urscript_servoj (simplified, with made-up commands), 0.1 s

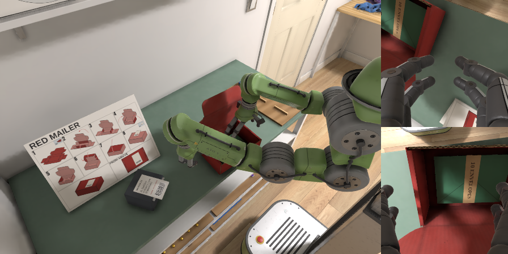R joints -39 -7 76 37 49 -133 3, 435 92 902, 0 1 -100, 9 100 1, 126, tips 18 -81 142, 18 82 142, -18 82 142, -18 -82 142. L joints 35 -15 80 45 87 -154 -33, 454 355 933, 10 -35 -93, -29 88 -36, 29, tips 18 22 147, 18 -23 147, -18 -22 146, -18 23 147. Torso joints 714. Base. Camera 31 736 1703, 52 -44 -73, -65 -76 0
right: servoj([-0.6818, -0.1222, 1.3258, 0.6388, 0.8569, -2.3154, 0.0493])
right: rq_move(0)
right: set_thumb([0.018, -0.081, 0.142])
right: set_index([0.018, 0.082, 0.142])
right: set_middle([-0.018, 0.082, 0.142])
right: set_ring([-0.018, -0.082, 0.142])
left: servoj([0.6122, -0.2656, 1.4012, 0.7804, 1.5198, -2.6804, -0.5839])
left: rq_move(196)
left: set_thumb([0.018, 0.022, 0.147])
left: set_index([0.018, -0.023, 0.147])
left: set_middle([-0.018, -0.022, 0.146])
left: set_ring([-0.018, 0.023, 0.147])
set_torso([0.714])
set_base([0.000, 0.000, 0.0000])

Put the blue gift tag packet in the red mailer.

right: servoj([-0.5967, -0.2982, 1.4343, 0.7259, 0.8880, -2.3641, -0.0028])
right: set_thumb([0.018, -0.072, 0.147])
right: set_index([0.018, 0.069, 0.146])
right: set_middle([-0.018, 0.069, 0.146])
right: set_ring([-0.018, -0.071, 0.147])
left: servoj([0.6128, -0.2638, 1.3986, 0.7810, 1.5183, -2.6796, -0.5853])
left: set_thumb([0.019, 0.022, 0.147])
left: set_middle([-0.018, -0.023, 0.147])
set_base([0.000, 0.000, 0.0001])
